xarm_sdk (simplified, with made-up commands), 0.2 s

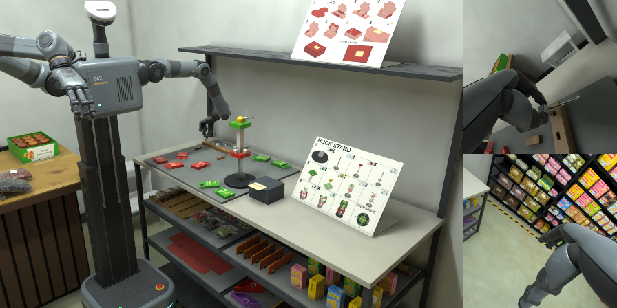R 524 -302 521, 0 0 -100, 100 0 0, 96, tips 17 -13 122, 29 106 123, 6 107 125, -18 107 121. L -119 685 75, 0 -23 -97, 97 25 -6, 0, tips 15 -35 123, 25 -59 125, 6 -44 71, -13 -41 63. Base. Camera 1685 -735 806, -69 63 -35, 67 74 -1
right.set_servo_cartesian([524.3, -302.4, 520.6, 180.0, 0.0, 90.0])
right.set_gripper_position(850)
right.move_thumb(16.8, -12.7, 121.9)
right.move_index(29.1, 106.0, 123.5)
right.move_middle(5.6, 107.0, 124.6)
right.move_ring(-18.0, 106.8, 121.1)
left.set_servo_cartesian([-119.1, 684.7, 74.9, -176.7, 13.1, 105.1])
left.set_gripper_position(0)
left.move_thumb(15.2, -34.6, 123.4)
left.move_index(24.5, -58.5, 124.9)
left.move_middle(5.6, -43.7, 70.7)
left.move_ring(-13.2, -40.6, 62.7)
base.move(0.0, 0.0, 0.0)

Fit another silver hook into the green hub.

right.set_servo_cartesian([524.5, -303.3, 520.2, 180.0, 0.0, 90.0])
left.set_servo_cartesian([-104.4, 691.9, 95.1, -181.2, 11.8, 90.4])
left.move_thumb(17.7, -41.7, 121.3)
left.move_index(24.0, -50.9, 122.0)
left.move_middle(5.6, -43.7, 67.7)
left.move_ring(-13.2, -40.6, 59.7)
